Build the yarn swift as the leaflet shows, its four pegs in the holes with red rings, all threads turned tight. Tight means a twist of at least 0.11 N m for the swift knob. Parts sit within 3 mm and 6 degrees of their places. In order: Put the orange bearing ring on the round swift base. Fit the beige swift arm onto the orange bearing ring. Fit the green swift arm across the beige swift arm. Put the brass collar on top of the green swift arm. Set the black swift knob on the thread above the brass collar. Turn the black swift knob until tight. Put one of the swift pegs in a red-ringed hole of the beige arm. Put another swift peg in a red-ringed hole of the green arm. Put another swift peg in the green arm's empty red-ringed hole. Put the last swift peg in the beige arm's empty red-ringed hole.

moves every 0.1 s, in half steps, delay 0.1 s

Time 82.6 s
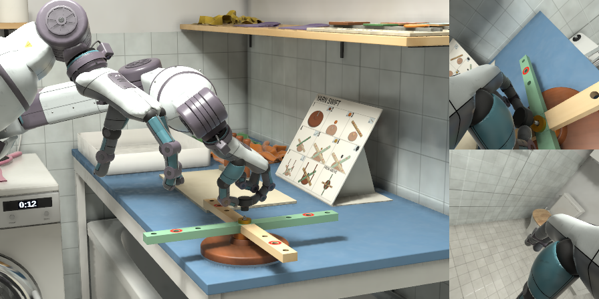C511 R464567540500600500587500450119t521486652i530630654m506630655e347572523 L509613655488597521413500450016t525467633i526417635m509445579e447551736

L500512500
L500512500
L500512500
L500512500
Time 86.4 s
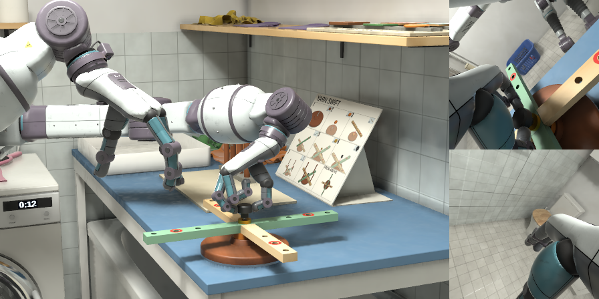C511 R464567540500600500587500450119t521486652i530630654m506630655e347572523 L510616651506597475596501527016t523468634i526418635m509445579e450575737

hold
hold
L500500500500500500500
hold
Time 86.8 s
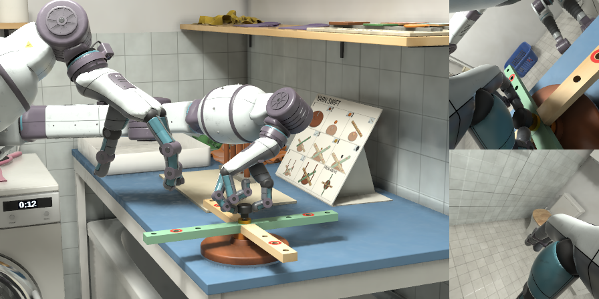C511 R464567540500600500587500450119t521486652i530630654m506630655e347572523 L510616651506597475597501525016t523468634i526418635m509445579e450575736

L499500502
hold
L500500500500500500500
Lt502492497i501508497
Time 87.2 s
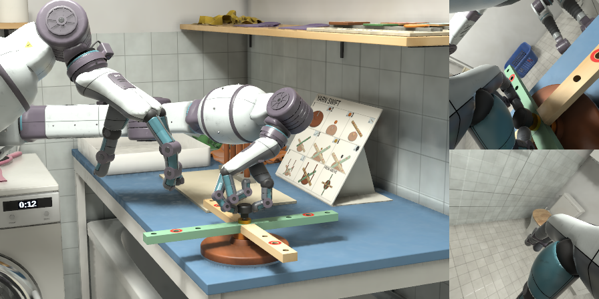C511 R464567540500600500587500450119t521486652i530630654m506630655e347572523 L510616651506597475597501524016t523468634i526418635m509445579e450575735

hold
hold
hold
hold
hold
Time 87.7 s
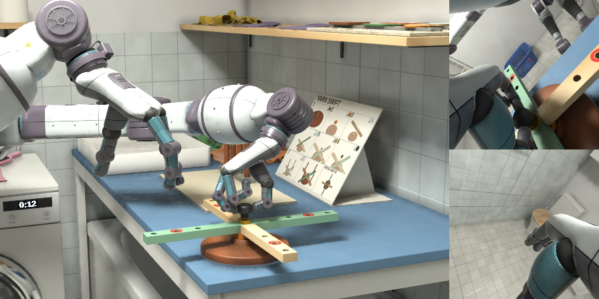C511 R464567540500600500587500450119t521486652i530630654m506630655e347572523 L510616651505597475597501524016t524468633i526418635m509445579e450575735

hold
Lt501494497i501507497
Lt500498499i500503499
Lt500501500i500500501
Li500499500
Lt500501500
Lt500501499i500499499
Lt500503500i499498500
Lt500507501i499493499m500501503
Lt500506500i499494500m500500507
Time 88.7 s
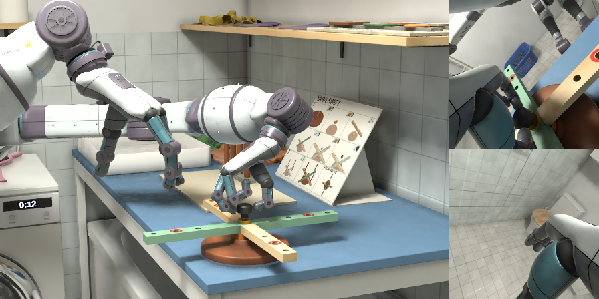C511 R464567540500600500587500450119t521486652i530630654m506630655e347572523 L510616651505597475597501524022t523472634i525414635m509445579e450575735

Lt501501500i500497500m500500507
L500500500500498500500t501498499m500500508
L499500502503480499500m500500507
L500502504503460499500m500500505
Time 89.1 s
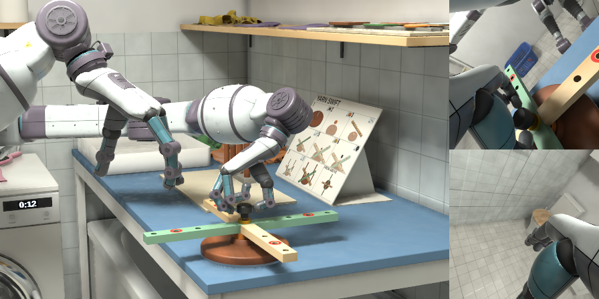C511 R464567540500600500587500450119t521486652i530630654m506630655e347572523 L510616651506597475596501526026t524474633i525410635m509445589e450575735

L500502507500440500500m500500503e503514596
L501500506498426499500
L501498503498414499500e491506620
L500498500496406500500e488492617
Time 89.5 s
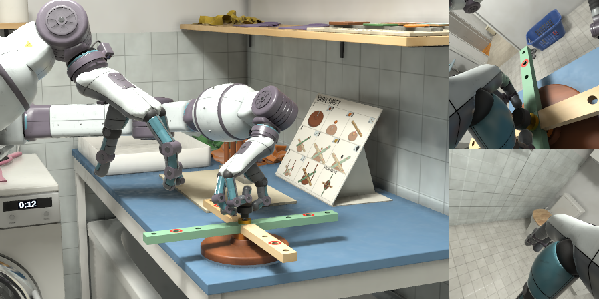C511 R464567540500600500587500450119t521486652i530630654m506630655e347572523 L511617652517597484575499567026t524474633i525410635m509445593e451577753

L500496500496408500500e483466603
L499496502494416499500e481448583
L500496500494422499500
L499500502496428500500e482440543
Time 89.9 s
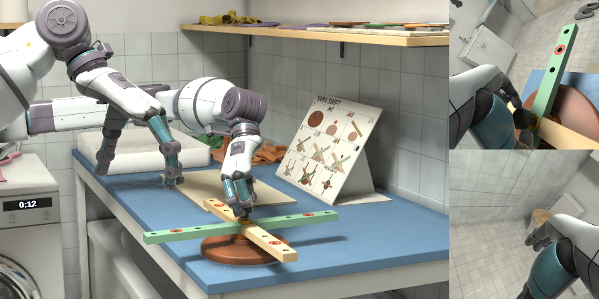C511 R464567540500600500587500450119t521486652i530630654m506630655e347572523 L511617653524597497519498598026t524474633i525410635m509445593e448570772

L500500500497432498500
L500498500497434498500
L500498500497436498500
Re501500498 L499498502498436499500e496470488
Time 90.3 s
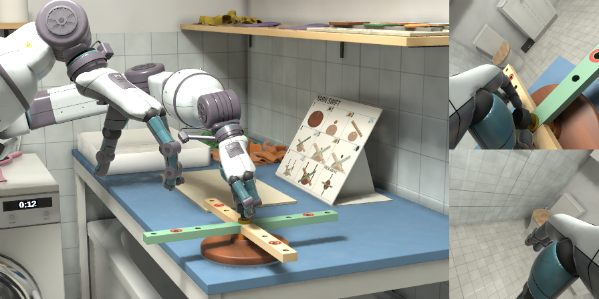C511 R464567540500600500587500450119t521486652i530630654m506630655e348572523 L511617654522597508470499595026t524474633i525410635m509445593e445557777

L499498502499432497500e509514482
L502500501501420498500e517552468
L503500499501408498500
L501498498499400497500
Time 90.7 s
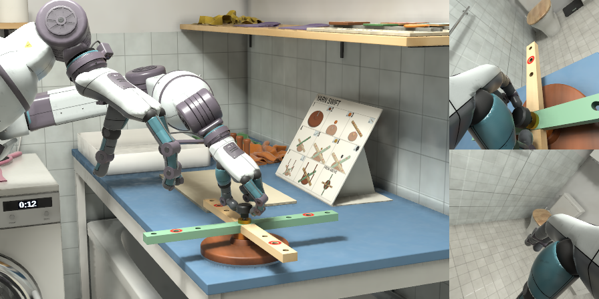C511 R464567540500600500587500450119t521486652i530630654m506630655e348572523 L511617655514597518425499566026t524474633i525410635m509445593e446558773

L498496499502398497500
L498498499504398498500e508482392
Re498498499 L498498499503398499500e502474383
L498500499503404499500
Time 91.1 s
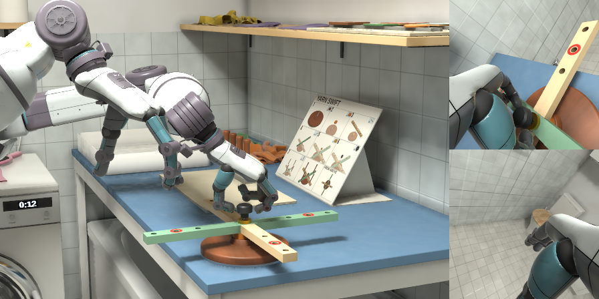C511 R463567540500600500587500450119t521486652i530630654m506630655e348572523 L510617655499597523400499499026t524474633i525410635m509445593e448557756

L498500499504412498500e499500396
L498500499504428498500e500520417
Re500500500 L498498499503444499500
L498500499502468501500
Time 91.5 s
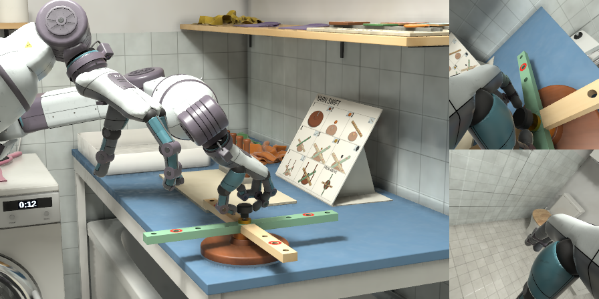C511 R464567540500600500587500450119t521486652i530630654m506630655e348572523 L509617655486597519417499444026t524474633i525410635m509445593e448557737

L500496500503488499500
hold
hold
Lt500499500i500502500
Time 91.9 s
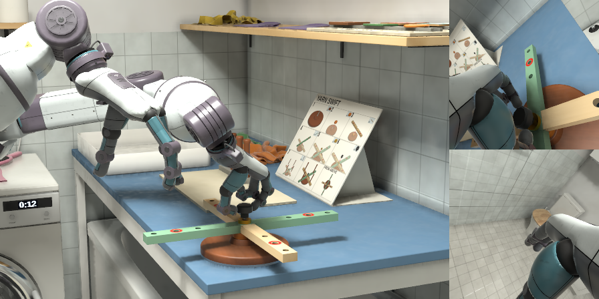C511 R464567540500600500587500450119t521486652i530630654m506630655e348572523 L509617655485597518423500436026t524474633i525410635m509445593e448558732

Lt500495500i500505500
hold
Lt500496500i501505500
Lt500499500i501505500
Lt500503500i501505500
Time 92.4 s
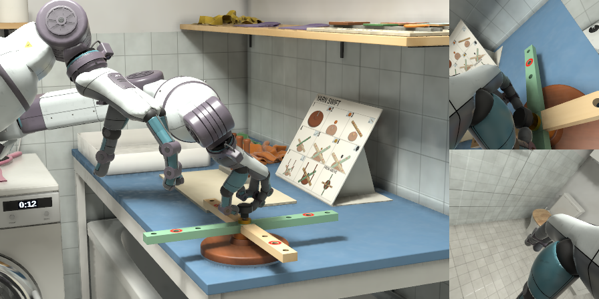C511 R464567540500600500587500450119t521486652i530630654m506630655e347572523 L509617655485597518423500436020t524470633i525414635m509445593e448558732

Lt500500499i500502499m500500499
Lt500495498i500504497m500500496
L499500497500502500500t500491498i501507497
L501500498500516500500t500493498i501507497m500500496
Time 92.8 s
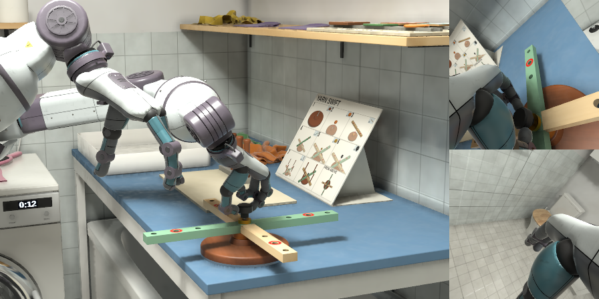C511 R464567540500600500587500450119t521486652i530630654m506630655e348572523 L509617655485597518423500436018t525470633i526417635m509445591e448558732

Re500500500 L501498498500534500500t501492498i502510497m500500496e496468528
L502498501500554500500m500500496e496456552
L503500499500572500500m500500496
L503500499500588500500m500500496
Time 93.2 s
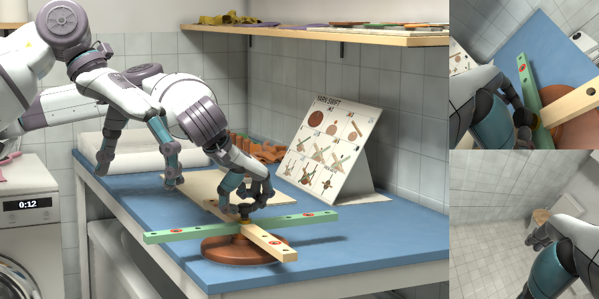C511 R464567540500600500587500450119t521486652i530630654m506630655e347572523 L509617655489597522411500455016t524468633i526418635m509445586e448553738

L504500498499598502500
L502500497499602502500m500500496
L502500497497604501500
L500500496497602501500e491530598
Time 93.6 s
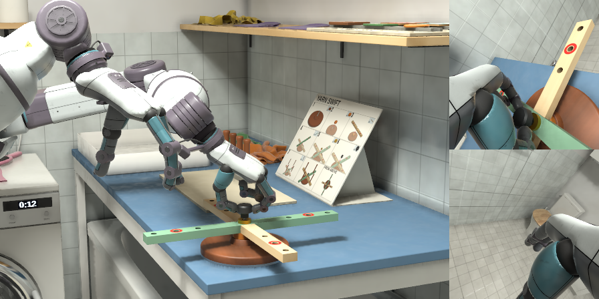C511 R464567540500600500587500450119t521486652i530630654m506630655e347572523 L510617655503597525401500513016t524468633i526418635m509445582e448554758

L499502497499600502500e486504579
Re503504499 L499502497499588502500e483472553
L498500496499576502500e486474534
L498500496499568502500e498510522
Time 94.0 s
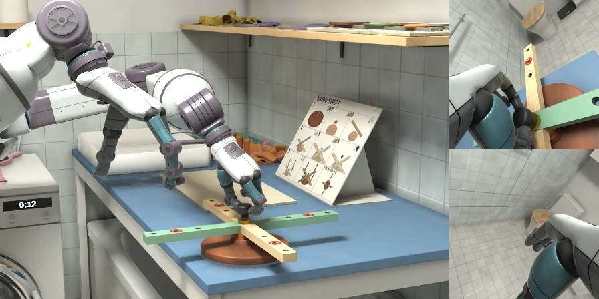C511 R464567540500600500587499450119t521486652i530630654m506630655e348572523 L512617654520597516441499581016t524468633i526417635m509445579e445554774

L498502496498566503500
L499502497498566503500
L499502497501568503500e511560490
L497502498502570501500
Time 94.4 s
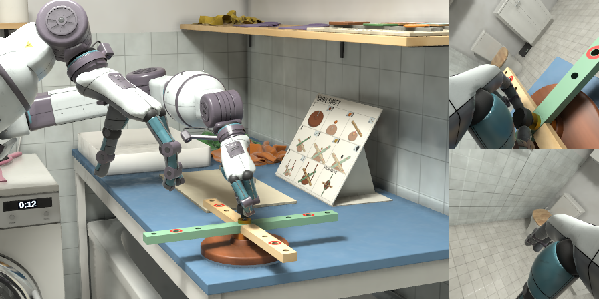C511 R464567540500600500587500450119t521486652i530630654m506630655e348572523 L512617653525597503487500599016t524468633i526418636m509445579e446562778

L497502498502576501500
L497502498502580501500
L497502498503588502500e516536413
L497502498503594502500
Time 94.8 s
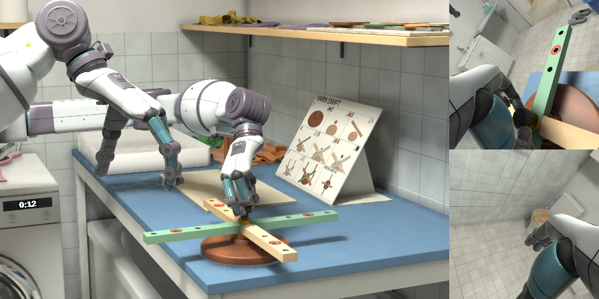C511 R464567540500600500587500450119t521486652i530630654m506630655e347572523 L512617652523597489541500591016t524468633i526417635m509445579e448574770

L497502498503592502500e512500378
Re497500501 L498502499504584500500
L497502501506566499500
L497502501506550499500
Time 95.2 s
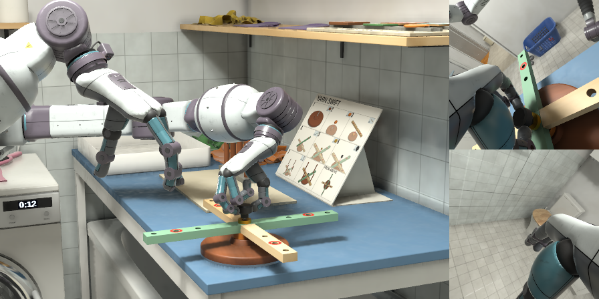C511 R464568540500600500587500450119t521486652i530630654m506630655e348572523 L511617651511597477588501547016t524468633i526417635m509445579e451576747

L499502502504528500500
hold
hold
Lt501494498i501507498m500499499
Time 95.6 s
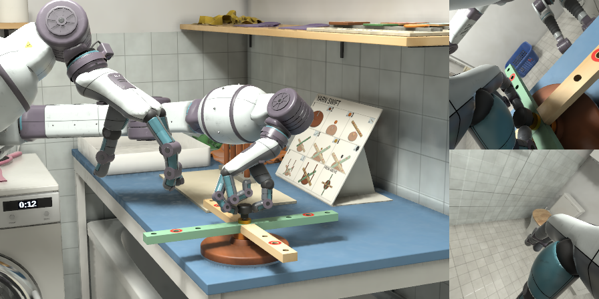C511 R464567540500600500587500450119t521486652i530630654m506630655e347572523 L510617651505597475597501525016t525468633i526418635m509445579e450574735

Lt500498499i500503499m500499500
Lt500501500i500500499m500501500
L499502502501500498500i500499500m500501501
Lt500501500
Lt500501500i500499500
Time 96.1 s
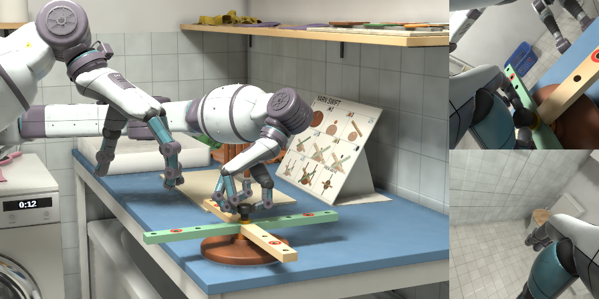C511 R464567540500600500587500450119t521486652i530630654m506630655e347572523 L510617651506597476597501525018t524469633i526416635m509445579e450574735

Lt501503500i500498500
Lt500507501i499493499m500500503
Lt500507501i499494500m500500507
Lt500502500i499497500m500501509
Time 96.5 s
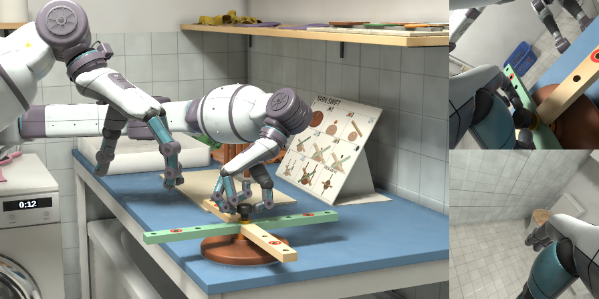C511 R464567540500600500587500450119t521486652i530630654m506630655e347572523 L510617651506597476597500525023t525473634i526413635m509446580e450574735

L500498500500498500500t500498499m500500508
L502500501500482500500m500500506
L502500501500462500500
L502500504500442500500e502512591
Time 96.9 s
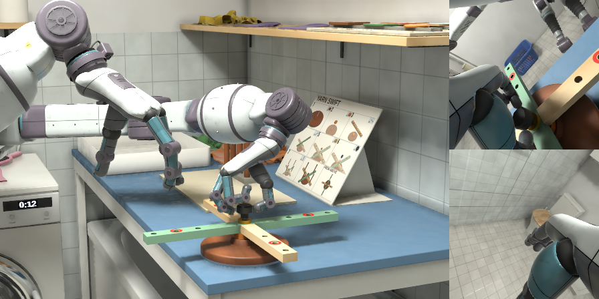C511 R464567540500600500587500450119t521486652i530630654m506630655e347572523 L510617651508597477595500530026t524474633i525410635m509446591e450574737

L501500503498426499500e500504613
L501500503497412501500
L499498502496406500500e487490619
L499496502494410499500e482464604
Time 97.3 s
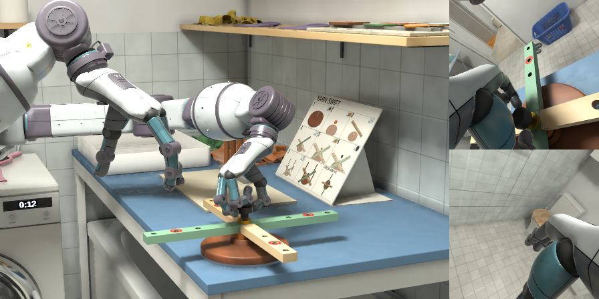C511 R464567540500600500587500450119t521486652i530630654m506630655e348572523 L511617652518597486568498573026t524474633i525410635m509446592e450575758

L499496502494416499500e481442580
L499500502496422500500
L499500502496428500500
Re499500502 L499502502497432498500e483428523
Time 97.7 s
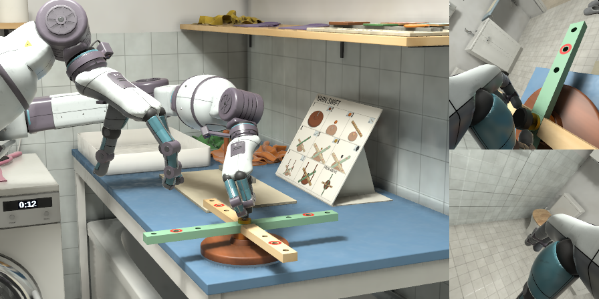C511 R463567540500600500587500450119t521486652i530630654m506630655e347571523 L512617653524597498512499599026t524474633i525410635m509446592e447564774

L500500500497434498500
L497498501498436499500e485418486
L497500501498436499500e492446479
L499500502499432497500e504494479
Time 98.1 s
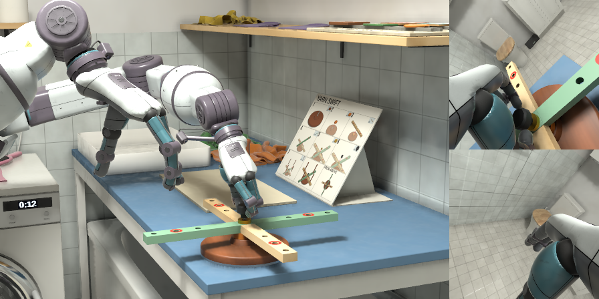C511 R464567540500600500587500450119t521486652i530630654m506630655e347572523 L511617654522597509464500593026t524474633i525410635m509446592e444549775

L501500503501422498500e517542473
L501500503501412498500e521546454
L502500501501404498500
L499496497502400497500e511484403
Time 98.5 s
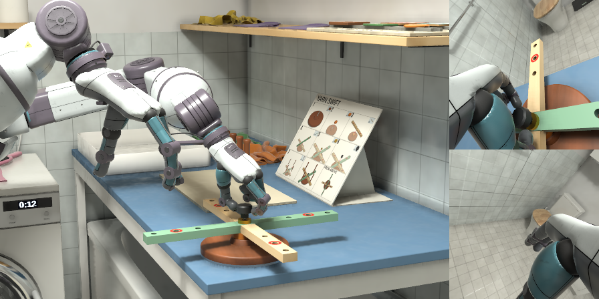C511 R464567540500600500587500450119t521486652i530630654m506630655e347572523 L511617655513597519420499560026t524474633i525410635m509446592e446554770

L497500498504398498500e508482389
L498500499504396498500e503484386
L497500501503402499500e497480387
L497498501503412499500
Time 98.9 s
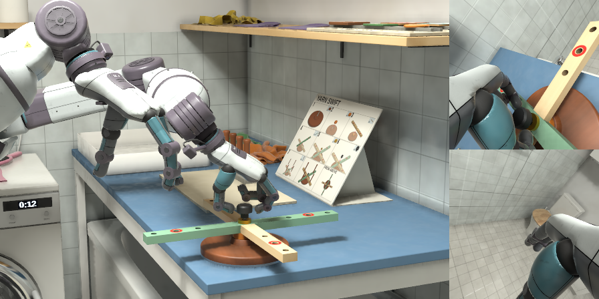C511 R463567540500600500587500450119t521486652i530630654m506630655e347572523 L510617655497597523400499491026t524474633i525410635m509446592e448551750

L497498501504428498500
L498500499504444500500
L500500500504466500500
L500500500503486499500
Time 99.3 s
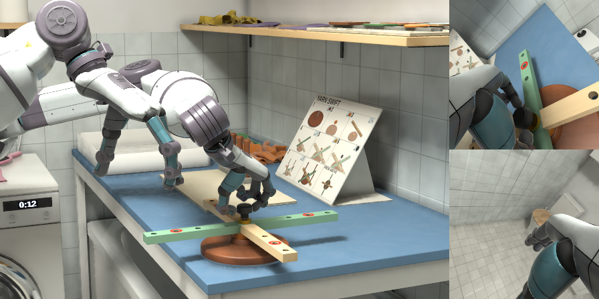C511 R464567540500600500587500450119t521486652i530630654m506630655e347572523 L509617655485597518419499441026t524474633i525410635m509446592e447552733

hold
hold
Lt500499500i500501500
Lt500495500i501505500
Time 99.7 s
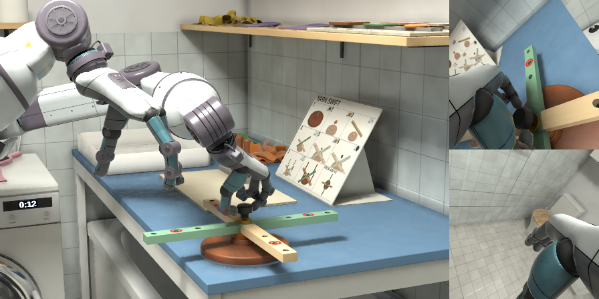C511 R464567540500600500587500450119t521486652i530630654m506630655e347572523 L509617655485597518423500436026t524474633i525410635m509446592e447553731

hold
Lt500496500i501505500
Li501505500
Lt499503500i500505500
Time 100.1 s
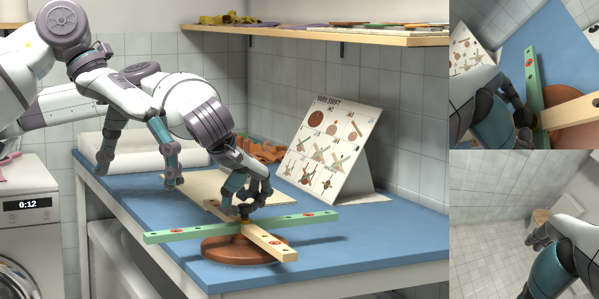C511 R464567540500600500587500450119t521486652i530630654m506630655e347572523 L509617655485597519423500436018t524469633i526415635m509446592e447553731

Lt500500499i500502499
Lt500496498i500504498m500500497
Lt501492498i501507497m500501496
L498500499500514500500i501507497m500500496
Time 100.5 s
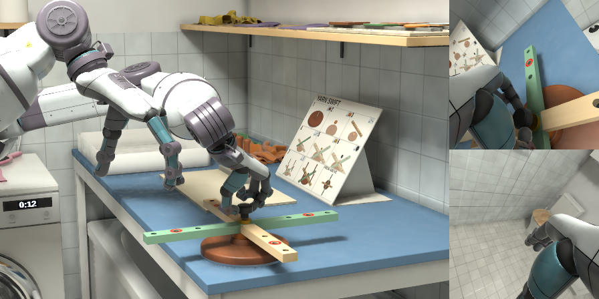C511 R464567540500600500587500450119t521486652i530630654m506630655e347572523 L509617655485597518423500436017t524469633i526417635m509446591e447553731

L500500500500532500500t501492498i502510497m500500496
L503500499500552500500m500500496
L503500499500570500500m500500496
L503500499500586500500m500500496
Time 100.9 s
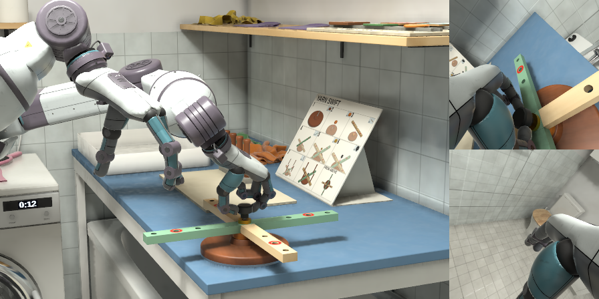C511 R464567540500600500587500450119t521486652i530630654m506630655e347572523 L509617655489597522411500454016t524468633i526418635m509446586e447552737

L501500498500596500500m500500496e498498605
L501500498499602502500e494504612
L502500497499604502500m500499497e493514606
L502500497497598501500
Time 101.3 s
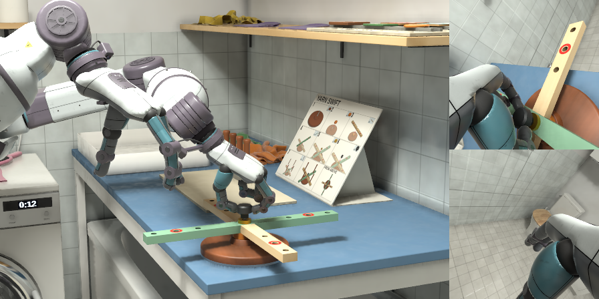C511 R464567540500600500587500450119t521486652i530630654m506630655e348572523 L511617655507597525405500530015t524468633i526417636m509446581e447551757

Re497496501 L499500497497592501500e489518578
L499502497499584502500
L499500497499576502500e495530546
L499500497498570503500
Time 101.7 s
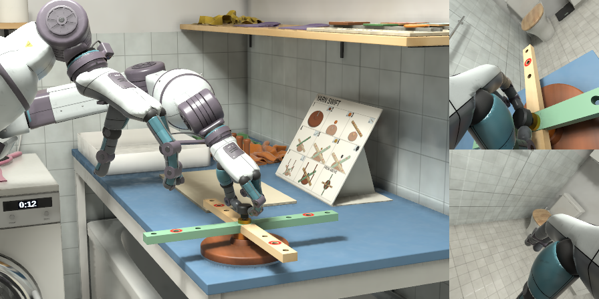C511 R464567540500600500587500450119t521486652i530630654m506630655e347572523 L512617654521597515443499582016t524468633i526418636m509445579e446555773

L499502497499570502500
L499502497499570502500e506552506
L499502497501568503500e507538488
L499502497502570501500
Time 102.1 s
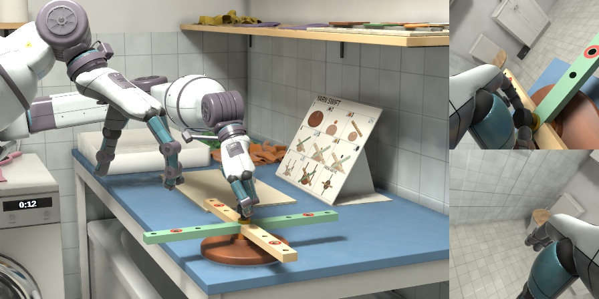C511 R464567540500600500587500450119t521486652i530630654m506630655e347572523 L512617653525597502490500600016t524468633i526418636m509445579e446565778

L499502497502576501500
L498502499502580501500e516548440
L498502499503586502500
L497502498504594500500e516516395
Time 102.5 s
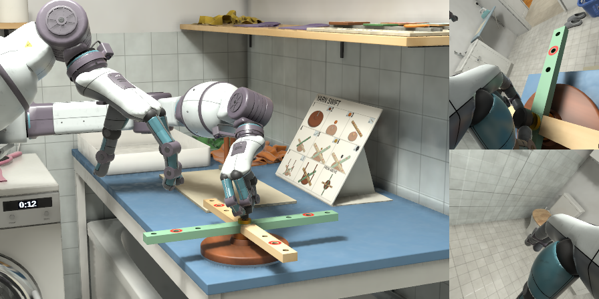C511 R464567540500600500587500450119t521486652i530630654m506630655e347571523 L512617652522597488545501589016t525468633i526418636m509445579e448575770

L498502499504592500500
L498502499504586500500
L498502499504572500500e500480387
L500502500504554500500
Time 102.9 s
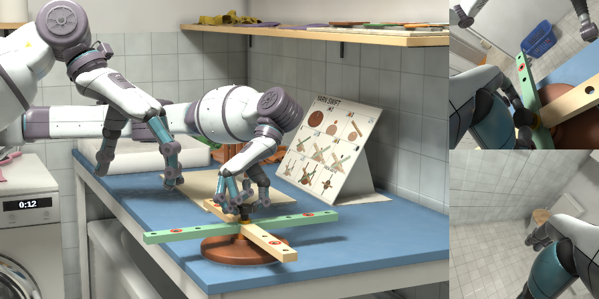C511 R464567540500600500587500450119t521486652i530630654m506630655e347572523 L511617651511596476590501544016t525468633i526418636m509445579e451578748

L499502502507532500500
hold
hold
L501502503503500499500i501508497m500499500
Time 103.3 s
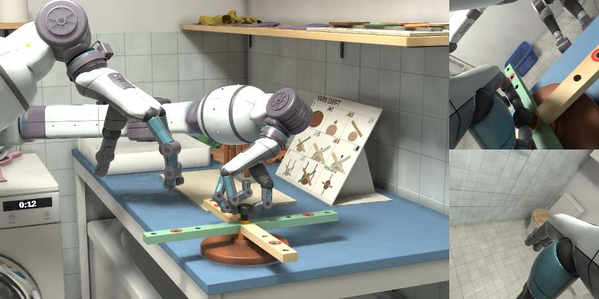C511 R464567540500600500587500450119t521486652i530630654m506630655e347572523 L510617651506597475597500526016t525468633i526418635m509445579e450575735

Lt500497499i501504499
Lt500501500i500501500m500501500
Li500499500m500501500
Lt500501500
Lt500501500
Lt500502500i500499500
Lt500507501i499494499m500500502
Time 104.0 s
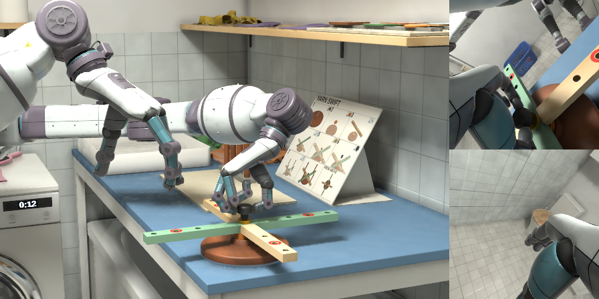C511 R464567540500600500587500450119t521486652i530630654m506630655e347572523 L510617651506597476597500525019t525470633i526416636m509445579e450575735

L500500500t500506500i499492499m500500507
Lt500502500i499495500m500501509
Lt499499499i499499500m500501509
L500500500500486500500i500501500m500500506
